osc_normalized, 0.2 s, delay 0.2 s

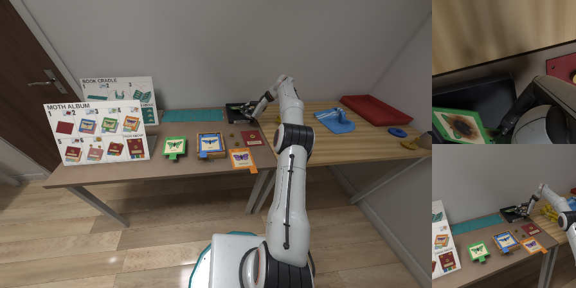R 872 34 84, 55 78 -31, -41 -8 -91, 0, tips 22 57 176, 23 76 178, 9 64 89, -14 61 80, -31 59 72. Base. Camera 24 161 594, 71 4 -70, 6 -100 0

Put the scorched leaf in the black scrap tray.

[-0.004, -0.004, -0.003, -0.001, 0.005, 0.002, 1.00, -0.006, -0.069, 0.019, -0.012, 0.063, 0.019, 0.000, 0.000, 0.000, 0.000, 0.000, 0.000, 0.000, 0.000, 0.000, 0.000, 0.000, 0.000]
